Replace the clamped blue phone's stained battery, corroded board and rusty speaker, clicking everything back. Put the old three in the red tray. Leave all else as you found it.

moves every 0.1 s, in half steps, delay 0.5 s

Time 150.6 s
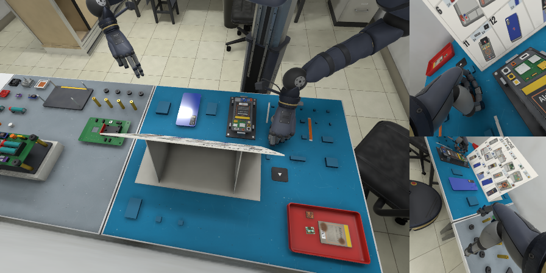C560 R423633413500600499554499416095t515492624i524601626m506602625r490540566l479539560e445575500 L555662343495600501519499598007t517469607i518437608m506456574r490460566l479461559e634583390

L496480501m500500497l500500498e504496502
L497474500m500500497r500499497l500500498e507494499
L497478500e507494499
L500490500m500499498l500499499e503498500
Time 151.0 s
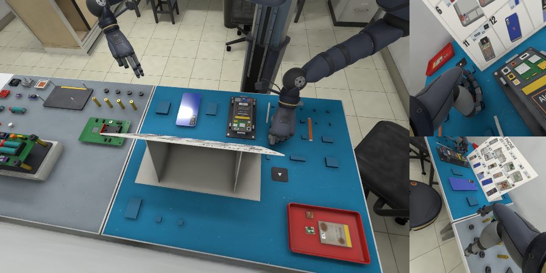C560 R423633413500600499554499416095t515492624i524601626m506602625r490540566l479539560e445575500 L555662343495600501519499598007t518470607i518438608m506456569r490460561l479461556e634583390

Le501500501
Lm500499498r499499499l500499499
hold
hold
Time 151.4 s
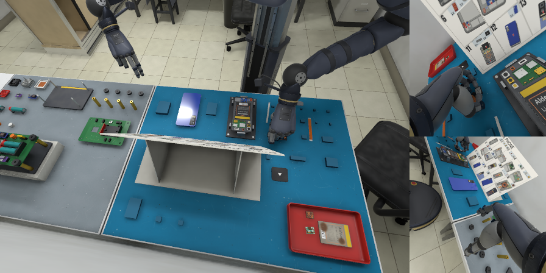C560 R423633413500600499554499416095t515492624i524601626m506602625r490540566l479539560e445575500 L554657343495600501519500598007t518469607i518438608m506456566r490460559l479460553e634582391

L500474500r500498499l500499499
L497450503500504500500
L491448511500518500500
L485462520500530500500
L481478529500536500500e520480469
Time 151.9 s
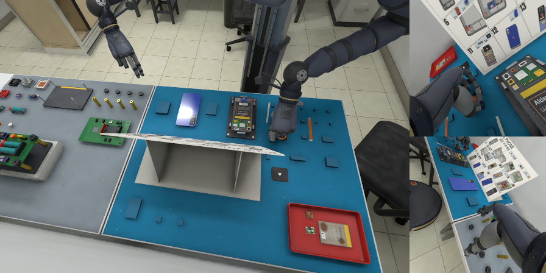C560 R423633413500600499554499416095t515492624i524601626m506602625r490540566l479539560e445575500 L554656343495600501519499598008t518469607i518438608m506455563r490458557l478459551e635582391

L475490535500538500500e513486473
L472496538499538501500
L472498538499538501500
L474500539500538500500
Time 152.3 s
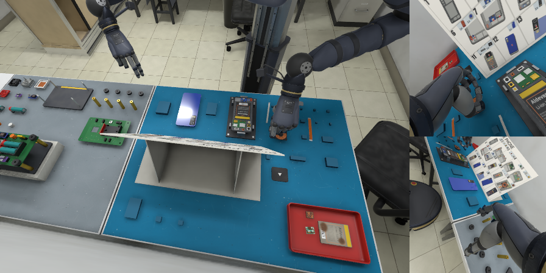C560 R423633413500600499554499416095t515492624i524601626m506602625r490540566l479539560e445575500 L553648345495600502525500597008t518469607i518438608m506455563r490457556l478458551e638579388

L475500538500536500500
L475500538500536500500
L472500538500538500500e494508470
L472500538500538500500
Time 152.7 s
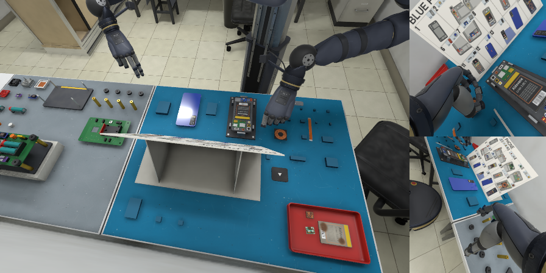C560 R423633413500600499554499416095t515492624i524601626m506602625r490540566l479539560e445575500 L548645352496600502551500586008t518469607i518438608m506455563r490457556l478458550e641576382

L474500539500538500500
L474500539500538500500
L475500538500536500500
L472500538500536500500e477516450
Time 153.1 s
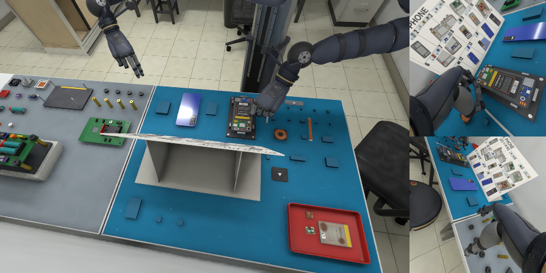C560 R423633413500600499554499416095t515492624i524601626m506602625r490540566l479539560e445575500 L543645360497600502573501569008t518469607i518438608m506455563r490457556l478458550e641576374

L472498538500536500500e467516434
L475498535500534500500e462514426
L478500532500532500500e450512407
L480504528501528501500e433506387
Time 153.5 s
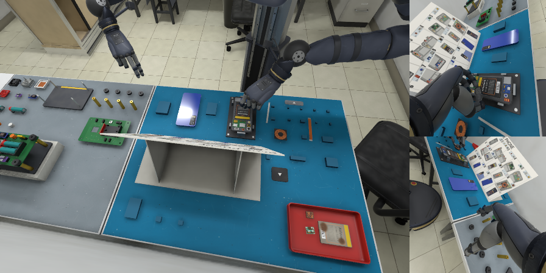C560 R423633413500600499554499416095t515492624i524601626m506602625r490540566l479539560e445575500 L537645369498600502589501545008t518469607i518438608m506455563r490457556l478458550e638579367

L483510522501526499500e418496382
L484514521501526499500e405490389
L490524515500520500500e415490415
L494536508500512500500e447498456
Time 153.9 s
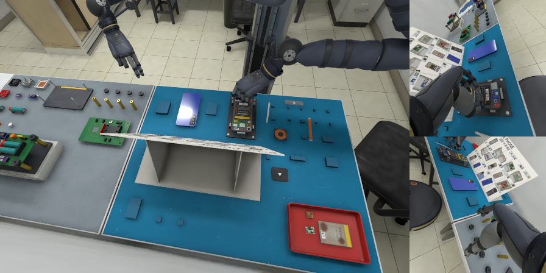C560 R423633413500600499554499416095t515492624i524601626m506602625r490540566l479539560e445575500 L531644377499600502598501519008t518469607i518438608m506455563r490457556l478458550e631582354

L497530506
L501514504
hold
hold
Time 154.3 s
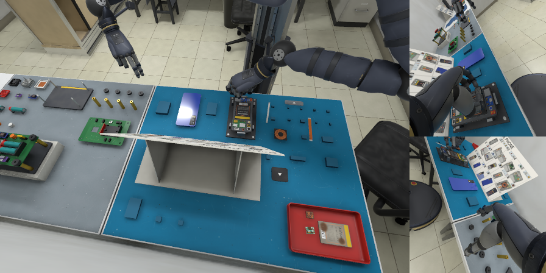C560 R423633413500600499554499416095t515492624i524601626m506602625r490540566l479539560e445575500 L527646383499600501600501498008t518469607i518438608m506455563r490457556l478458550e613582331

L497500500
hold
hold
hold
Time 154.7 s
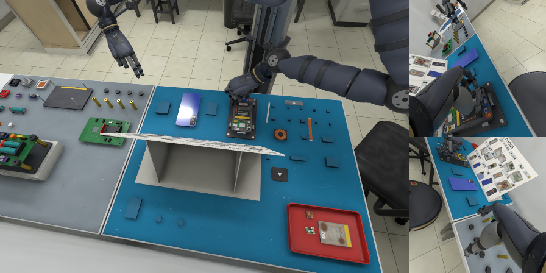C560 R423633413500600499554499416095t515492624i524601626m506602625r490540566l479539560e445575500 L527652384499600501600501493008t518469607i518438608m506455563r490457556l478458550e607583326

L501508499
L502518496
L500516497
L499510499
